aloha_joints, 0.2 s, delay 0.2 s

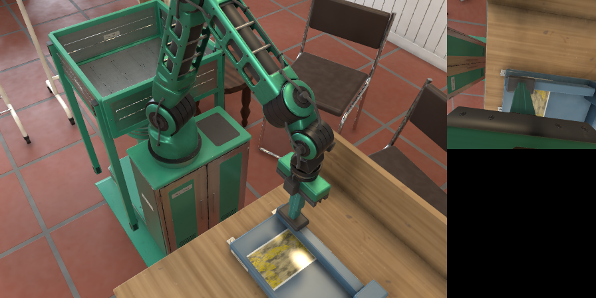R joints -24 12 -18 115 -6 52 -78, 740 17 99, 1 0 -100, 100 -1 1, 0. Camera 1083 -463 953, -54 40 -74, 59 81 0
[-0.411, 0.212, -0.305, 2.000, -0.101, 0.916, -1.365, 0.00]

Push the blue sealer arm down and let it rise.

[-0.412, 0.210, -0.305, 1.997, -0.099, 0.924, -1.366, 0.00]
